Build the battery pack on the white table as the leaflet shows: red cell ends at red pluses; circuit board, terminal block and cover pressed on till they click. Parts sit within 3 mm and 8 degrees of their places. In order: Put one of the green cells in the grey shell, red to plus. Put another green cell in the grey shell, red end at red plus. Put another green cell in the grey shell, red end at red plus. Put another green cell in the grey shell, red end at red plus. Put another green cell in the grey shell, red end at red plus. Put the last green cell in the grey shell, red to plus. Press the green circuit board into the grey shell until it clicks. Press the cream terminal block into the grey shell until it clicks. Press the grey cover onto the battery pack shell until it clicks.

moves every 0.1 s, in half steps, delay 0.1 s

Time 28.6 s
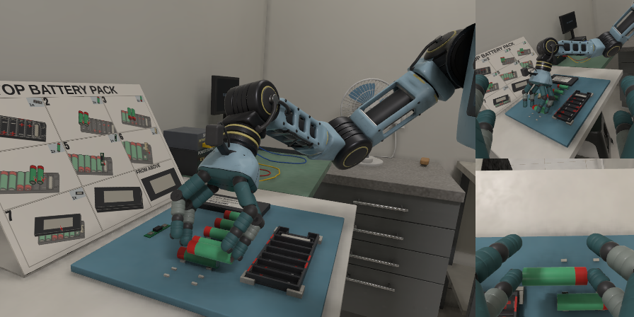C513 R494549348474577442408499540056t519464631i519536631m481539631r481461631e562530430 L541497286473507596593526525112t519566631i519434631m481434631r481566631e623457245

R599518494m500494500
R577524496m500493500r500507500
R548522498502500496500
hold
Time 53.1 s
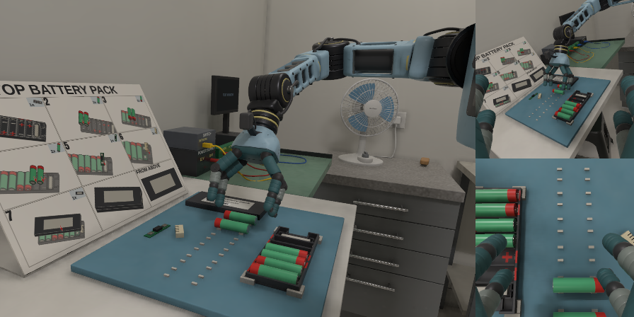C513 R503548382478582448408500539083t519450631i519550631m481549631r481450631e561482469 L541496286472507596593526525112t519566631i519434631m481434631r481566631e623456245

hold
R497502508
hold
hold
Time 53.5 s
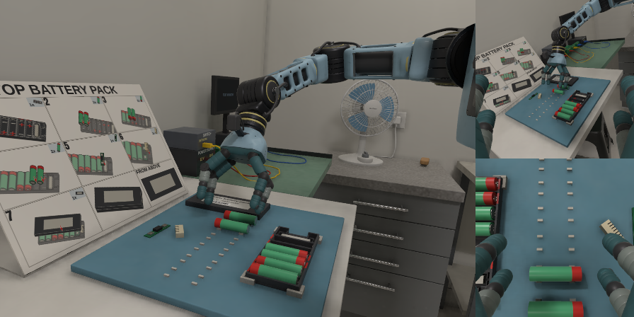C513 R499550387478582447408500539083t519450631i519550631m481550631r481450631e562484470 L541497286472507596593526525112t519566631i519434631m481434631r481566631e623456245

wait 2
R502518502498500500500t500501500i500497500m500497500r500504500e494500496
R502534500t500506501i500491501m500491501r500510501e495508494
R502544502498502500500t500502500i500497500m500497500r500504500e493516491
R502542502t500506500i500491500m500491500r500509500
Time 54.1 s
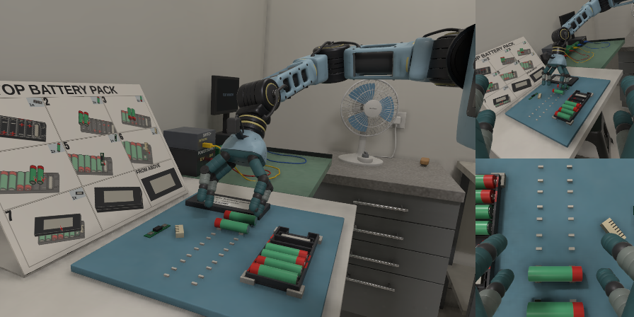C513 R499552387478582447408500539080t519452632i519547631m481547631r481453631e562484470 L541497286472507596593526525112t519566631i519434631m481434631r481566631e623457245

R500530502t500508499i500492499m500492499r500504499
R502520502t500510500i500496500m500496500r500505500
Rt500504500i500496500m500496500r500504500
Rr500503500
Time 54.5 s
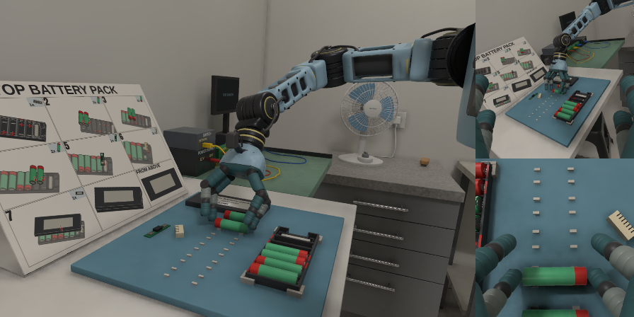C513 R499557387477582447408500540063t519460631i519539631m481540631r481460631e561486469 L541496286472507596593526525112t519566631i519434631m481434631r481566631e623456245

Rt500503499i500491499m500490499r500509499
Rt500508499i500485498m500484498r500516498
R502494500t500510498i500484497m500481497r500518497
R502484500t500499500i500504500m500498500r500502500
